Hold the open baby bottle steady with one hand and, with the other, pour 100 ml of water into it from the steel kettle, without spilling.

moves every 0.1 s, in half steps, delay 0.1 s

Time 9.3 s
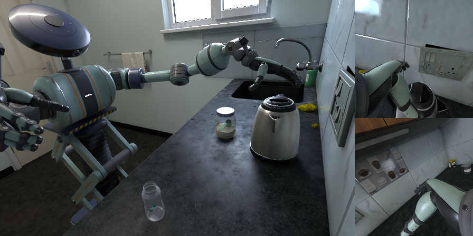C525 R434532334586550510513497401096t515488623i521606624m504606625r487607622e336568327 L580558412502577436400500497096t515537606i521370607m504370608r487369605e494553493

L492524491
L492536486
L490542483
L490540483e491508466
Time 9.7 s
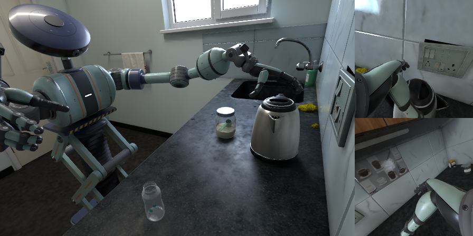C525 R434532334586550510513497401096t515488623i521606624m504606625r487607622e336568327 L580565409502577436400500497096t515537606i521370607m504370608r487369605e494556492

L490534487e491502470
L492524491
L492518495
L492512498
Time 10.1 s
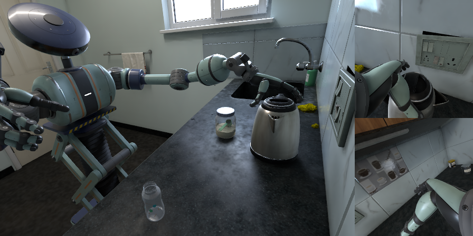C525 R434532334586550510513497401096t515488623i521606624m504606625r487607622e335567328 L579572405502577436400500497096t515537606i521370607m504370608r487369605e493559491

hold
hold
L493496504
hold
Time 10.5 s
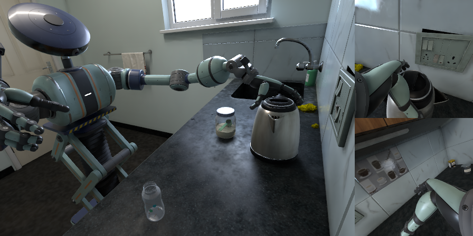C525 R434532334586550510513497401096t515488623i521606624m504606625r487607622e335567328 L579573405502577436400500497096t515537606i521370607m504370608r487369605e493560490

hold
hold
hold
hold
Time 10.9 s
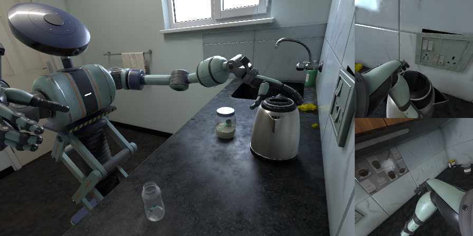C525 R434532334586550510513497401096t515488623i521606624m504606625r487607622e335567328 L579573405502577436400500497096t515537606i521370607m504370608r487369605e493560490

hold
Lt500497502i500503502m500503502r500503502
Lt500494505i500507505m500506505r500506505
Lt500491508i500509508m500509508r500509508
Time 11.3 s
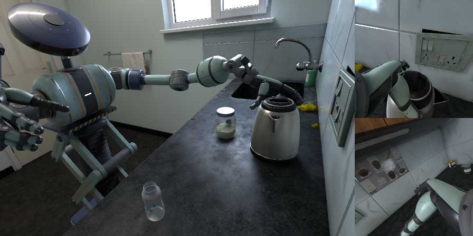C525 R434532334586550510513497401096t515488623i521606624m504606625r487607622e335567327 L579573405502577436400500497096t515535607i521372608m504371609r487371606e493560490

Lt500490508i500510508m500510508r500511509
Lt500491506i500511508m500511508r500511508
Lt500493504i500511507m500511507r500512507
Lt500495503i500511507m500511507r500512507
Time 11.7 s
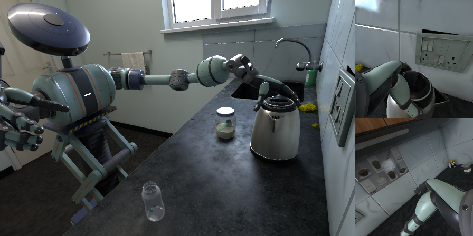C525 R434532334586550510513497401096t515488623i521606624m504606625r487607622e335567327 L579572405502577436400500497096t515524616i521385618m504383619r488382615e493560490

Lt500496503i500511506m500499499r500512505
Lt500495503i500501500r499499499
Lt500493504
Lt500497500i500507503m500506503r500501501
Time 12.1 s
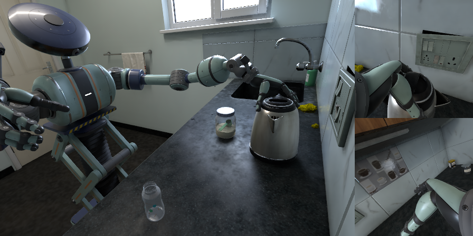C525 R434532334586550510513497401096t515488623i521606624m504606625r487607622e335567328 L580572405502577436400500497096t515519620i521390622m504384620r488387618e493560490

Lt500500499r500503501
L494502501498500501500t499499499i500514505m500510504
Lt499495501m500507503r500504501
Lt499492503r500499500
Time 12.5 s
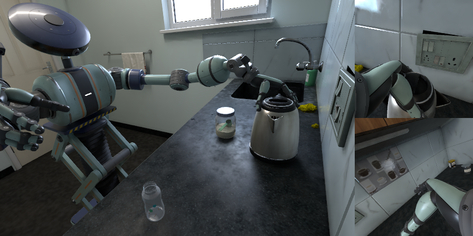C525 R434532334586550510513497401096t515488623i521606624m504606625r487607622e335567328 L580572405502577436400500497096t516519619i522393624m504389623r488388618e493559490

Lt499490503r500499500
Lt499489503i498510503r500499500
Lt499488503r500501500
Lt498488503i498512504m500505501
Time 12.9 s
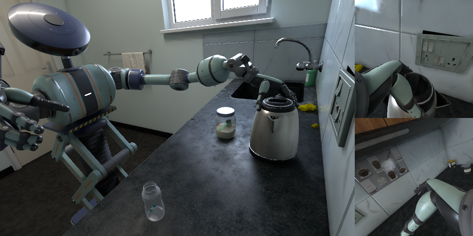C525 R434532334586550510513497401096t515488623i521606624m504606625r487607622e335567328 L580572405502576436400500497096t516517620i522394624m504389624r488388618e493559490

hold
hold
L491506501
hold
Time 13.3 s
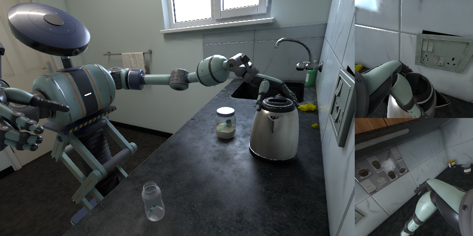C525 R434532334586550510513497401096t515488623i521606624m504606625r487607622e335567328 L579572405501577436400500497096t516517621i522393624m504388624r488388618e493559490

hold
hold
L489506502
L487506505500496500500
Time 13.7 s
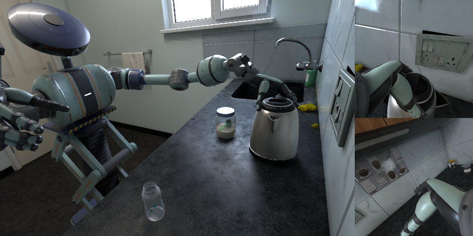C525 R434532334586550510513497401096t515488623i521606624m504606625r487607622e335567328 L579572405501577436400500498096t516516621i522393624m504388624r488388618e493559490

L483506510500494500500t497490502i499514504m500506501r500501501
L479506515500492500500
L475506520500488500500
L472506524500488500500t495492501i498515504r500504501
